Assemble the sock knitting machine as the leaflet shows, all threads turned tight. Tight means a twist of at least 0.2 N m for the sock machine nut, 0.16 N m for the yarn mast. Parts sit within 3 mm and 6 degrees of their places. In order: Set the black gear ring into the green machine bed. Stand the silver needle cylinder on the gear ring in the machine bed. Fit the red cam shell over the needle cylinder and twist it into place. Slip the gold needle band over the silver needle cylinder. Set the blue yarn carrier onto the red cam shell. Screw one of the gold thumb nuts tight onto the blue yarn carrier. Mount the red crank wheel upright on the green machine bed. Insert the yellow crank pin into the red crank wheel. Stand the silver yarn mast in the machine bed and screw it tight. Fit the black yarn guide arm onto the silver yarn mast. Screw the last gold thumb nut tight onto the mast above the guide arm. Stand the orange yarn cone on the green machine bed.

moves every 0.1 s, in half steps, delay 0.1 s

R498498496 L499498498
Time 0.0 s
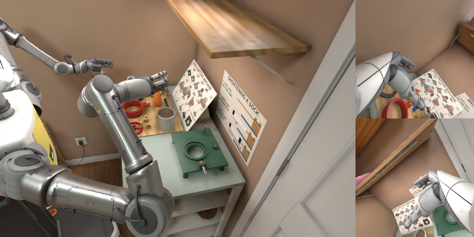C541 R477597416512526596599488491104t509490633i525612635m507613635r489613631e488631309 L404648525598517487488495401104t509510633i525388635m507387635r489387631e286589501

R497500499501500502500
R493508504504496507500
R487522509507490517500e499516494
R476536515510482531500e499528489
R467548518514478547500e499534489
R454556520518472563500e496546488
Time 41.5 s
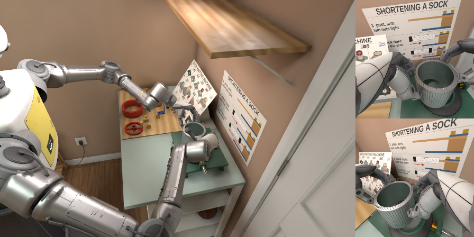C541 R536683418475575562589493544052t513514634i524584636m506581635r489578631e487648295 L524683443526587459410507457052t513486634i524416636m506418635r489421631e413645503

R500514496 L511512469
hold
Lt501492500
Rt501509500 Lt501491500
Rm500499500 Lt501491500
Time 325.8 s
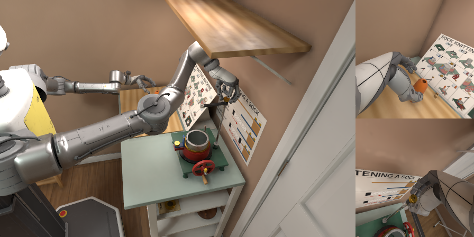C541 R558630432512599493586486451029t515527633i526572635m506572635r489545562e485607373 L464691540578558477471500404068t512491633i526407635m507407635r489457571e331670504

Ri500502500r500500506
hold
hold
Rr500500501
Rt500501501
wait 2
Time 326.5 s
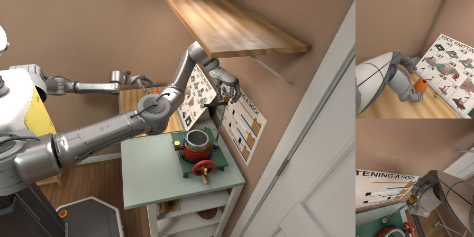C541 R558630432512599493586486451036t514524634i525577635m507576635r489544571e484607373 L464691540578558477471500404068t512491633i526407635m507407635r489457571e331670504

hold
hold
R496498497
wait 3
R497486495
R497474495
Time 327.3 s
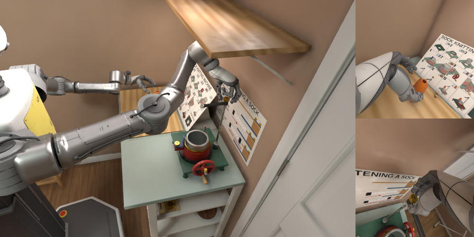C541 R558630432512599493586486451036t514525634i525577635m507576635r489544571e484607374 L464691540578557477471500404068t512491633i526407635m507407635r489457571e331670504

R495468496
R493474492499498498500
R486482474501486493500
R478486451501476486500
R473492428505468479500
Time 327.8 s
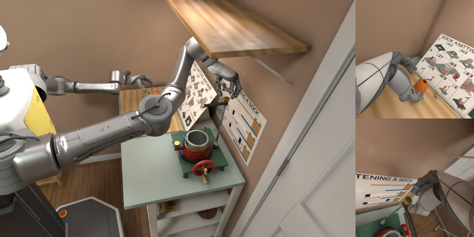C541 R556624430516598493588483457036t514525634i525577635m507576635r489544571e486606370 L464691540578557476471500404068t512491633i526407635m507407635r489457571e331670504

R466494420505460475500
R463498422504456473500
R464500429504454473500
R467502434504454473500e510540358
R469504435504454473500e500532361
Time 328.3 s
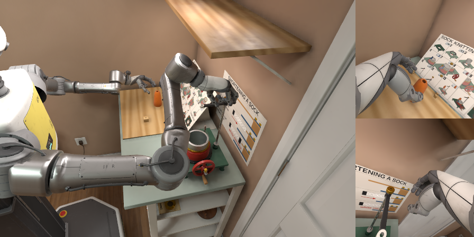C541 R549622413539592507592462489036t514525634i525577635m507576635r489544571e498621334 L464691540578557476471500404068t512491633i526407635m507407635r489457571e331670504

R470504436504454473500e488542363
R472506436504454473500e476546367
R472504436505454472500
R472504436504454470500
R472504436504452470500
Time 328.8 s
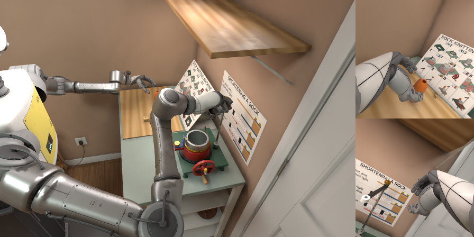C541 R542623398554579529577440522036t514525634i525577635m507576635r489544571e494630298 L464691540578557476471500404068t512491633i526407635m507407635r489457571e331670504

R473504437504452470500
R476504443505456475500
R481504451505464479500
R486502466503474485500
R493502483
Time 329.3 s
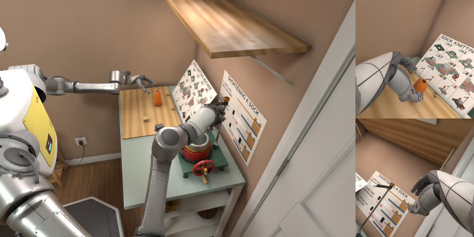C541 R537623385556565551549424543036t514525634i525577635m507576635r489544571e478635268 L464691539578557477471500404068t512491633i526407635m507407635r489457571e331670504

hold
hold
hold
hold
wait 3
L514520497
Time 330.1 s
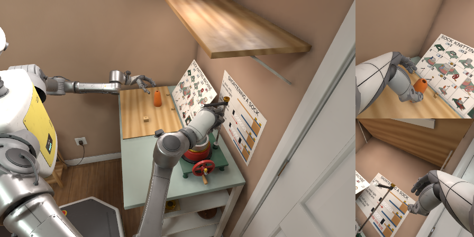C541 R536624384556564553547423544036t514525634i525577635m507576635r489544571e476635264 L464691540578558477471500404068t512491633i526407635m507407635r489457571e332670504

L531542495499500498500
L541554492
L538548491
R497498499 L528538489e535526486
L518526491
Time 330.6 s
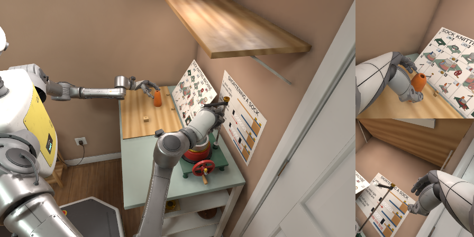C541 R537624385556564553547423544036t514525634i525577635m507576635r489544571e476635264 L470700539579557476471500404068t512491633i526407635m507407635r489457571e340678500

hold
L501502497
hold
Lt501495500i500504500m500503500
Lt501491500i500507500m500507500
L499498498t502489501i500510500m500510500
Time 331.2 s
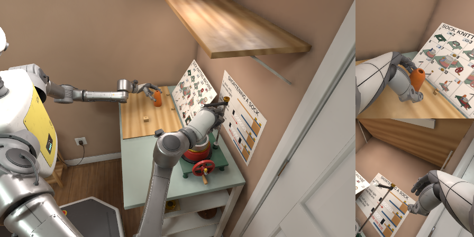C541 R536624385556564553547423544036t514525634i525577635m507576635r489544571e476635264 L474704537579557476471500404067t512491633i526408635m507407635r489457571e342680499

Lt502489501i500510500m500511500
Lt502490500i500511500m500511500
Lt502491500i500511500m500511500
Lt500499500i499500500m500501500
Lt500493498i499499499m500502498r500500498
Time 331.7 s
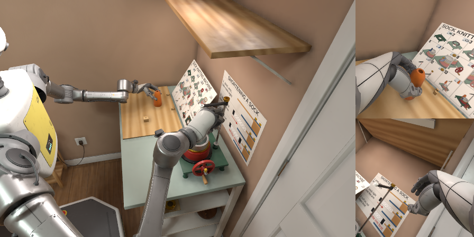C541 R536624385556564553547423544036t514525634i525577635m507576635r489544571e476635264 L474704537579557476471500404041t514479635i526423636m507420636r489457571e342680499

Lt501486497i499501499m499504498r500500497
Lt501486497i500505499r500500497
Lt501487498i500507499m500509498r500500497
Lt501487498i499508499r500500497
Lt501487498i499507499r500500497
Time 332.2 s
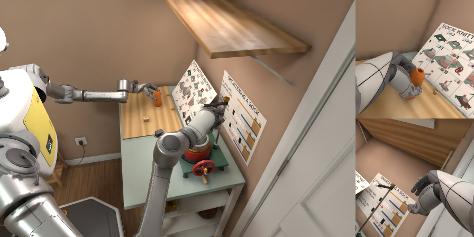C541 R536624385556564553547423544036t514525634i525577635m507576635r489544571e476635264 L474704537579557476471500404040t514477634i526422635m507419635r489457568e342680499

Lt501486497r500500497
Lt501485497i499505499r500499497
Lt501485497r500499497
Lt501485497
L496500502t501485497r500499498
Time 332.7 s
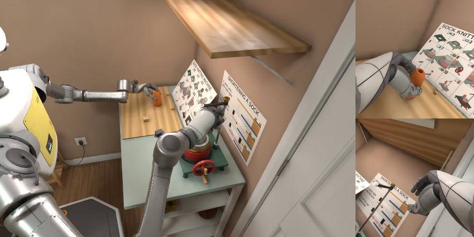C541 R536624385556564553547423544036t514525634i525577635m507576635r489544571e476635264 L474704537579557476471500404039t514477634i525423635m507420635r489456562e342680499

Lt501485497
Lt501485497r500499499
Lt501485497r500498499
Lt501486497
L498496501t501486497
L497480499t501485497
L501460497t501485497
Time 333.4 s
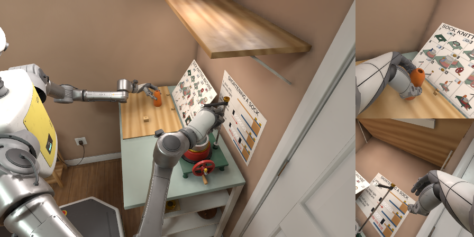C541 R536624385556564553547423544036t514525634i525577635m507576635r489544571e476635264 L474704538579557476471500404039t514477634i525423635m507420635r489453560e342680499

L509436484t501486497
L522426465t500486497
L539432442t500486497e539496509
L554446423t500486497e558510498
L562456412500500500500t500486497i500505499e569518490
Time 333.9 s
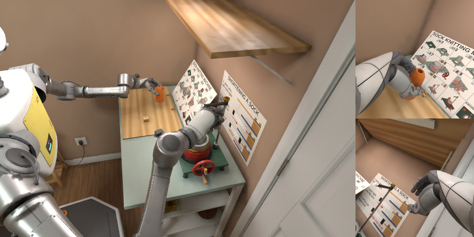C541 R536623385556564553547423544036t514525634i525577635m507576635r489544571e476635264 L480690530579557477471500404039t514477634i525423635m507420635r489453560e345677502

L562458412t500486497e576520484
L562458412500500500500t500486497e581518481
L561458410t500486497e584514480
L561458410t500486497e588510478
L560458413t500486497e591508476
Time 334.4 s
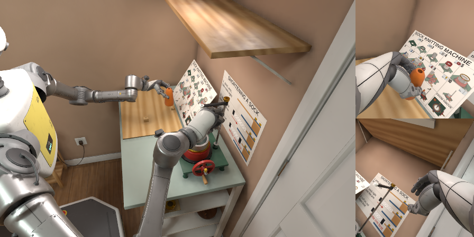C541 R536624385556564553547423544036t514525634i525577635m507576635r489544571e476635264 L496679507579557477472500404039t514477634i526423635m507420635r489453560e364682498

L563460414t500486497e596506471
L567464414t500486497e597502466
L571470416t500486497e598498459
L574478417500500500500t500486497m499508498e598494454
L577484420t500486497e596492451
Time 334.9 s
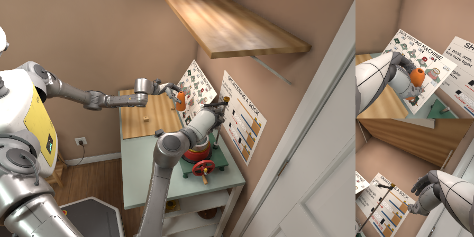C541 R536624385556564553547423544036t514525634i525577635m507576635r489544571e476635264 L513671485579557477472500404039t514477634i526423635m507420635r489453560e387683490

L579492423t500486497e592488448
L583498426501500502500t500486497e589484445
L583504430t500486497e585480443
L582506433t500486497e578478442
L574508440t500486498e568476445
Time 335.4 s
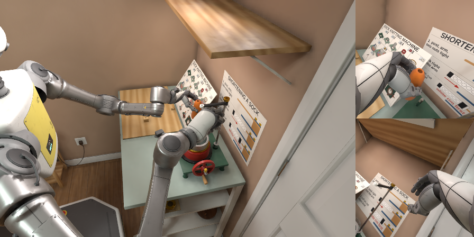C541 R537624384556564553547423544036t514525634i525577635m507576635r489544571e476635264 L535671466578559478472500404039t514477634i526423635m506420635r489453560e410680476

L553516455t500486498e547484457
L528524476t500486497e523496472
L510520493t500486497e509502486
Lt500486497e504500495
Lt500486497
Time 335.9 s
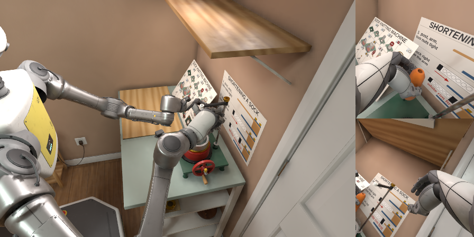C541 R537624384556564553547423544036t514525634i525577635m507576635r489544571e476635264 L546675457578558478472500404039t514477634i526423635m506420635r489453560e419677467

Lt500486497
Lt500486497
L496498502500498500500t500486497
L496502502t500486497
L496506500501498502500t500486497
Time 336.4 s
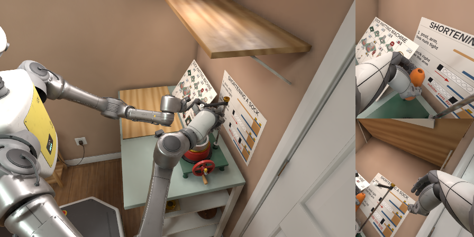C541 R537624384556564553547423544036t514525634i525577635m507576635r489544571e476635264 L545675458578558478473500404039t514477634i526423635m506420635r489453560e419678467

L495510498t500486497
L496510500t500486497
L496508502t500486497
Lt500486497
Lt499486497
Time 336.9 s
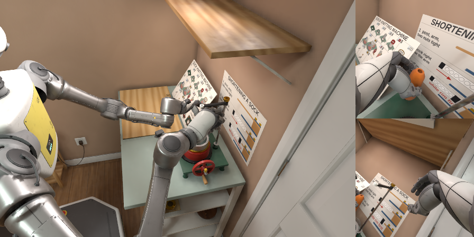C541 R537624384556564553547423544036t514525634i525577635m507576635r489544571e476635264 L545678457578559479473501404039t514477634i526423635m506420635r489453560e419678466

Lt499486497
Lt499486497
Lt499486497
Lt499486497
L496496502t499486497
Lt499486497
Lt499486497
Lt499486497
Lt499486497
L496500502t499486497
L496514502t499486497
L496528502t499486497m500509497
L496536500t499486497e494506497
L496538502t499486497e495506498
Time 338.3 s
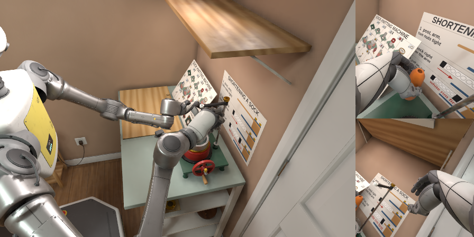C541 R536624384556564553547423544036t514525634i525577635m507576635r489544571e476635264 L545681458578559479473501404039t514477634i526423635m507420635r489453560e418679465

L496536502t499486497m500508498e494506497
L496536502t499486497
L496528502t499486497
L496520502t499486497
L496508500t499486497
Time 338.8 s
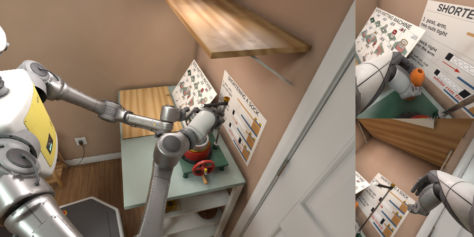C541 R537624384556564553547423544036t514525634i525577635m507576635r489544571e476635264 L545690458578559479473501404039t514478634i526423635m507420635r489453560e416682464

L496502500t499486497
Lt499486497
Lt499486497
Lt499490498i499504499m500507498
Lt500497500i500501500m500502500
Lt500501500i500499500m500499500
hold
Lt500501500i500499500m500499500
Li500499500m500499500
L498498501t500503500i500497500m500497500
